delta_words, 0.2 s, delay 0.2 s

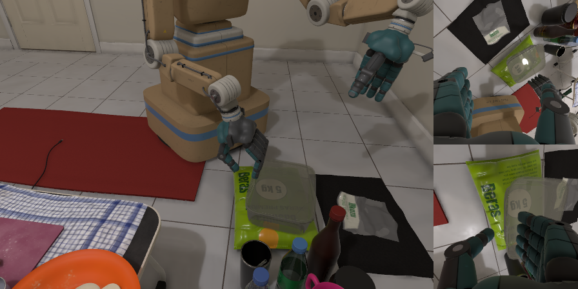R 95 587 728, 28 96 -8, 92 -29 -27, 50, tips 0 -40 180, 43 36 183, 14 36 183, -14 36 183, -43 36 183. L 456 361 819, -33 94 -12, -61 -31 -73, 156, tips 0 97 180, 43 -93 183, 14 -93 183, -14 -93 183, -43 -93 183. Camera 788, 0 57 82, 100 0 0

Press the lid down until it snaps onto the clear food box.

R right 87 down 9 near 28 tipaway 4 tipleft 12 close 1t500500500i500500500m500500500r500500500l500500500 L right 0t500500500
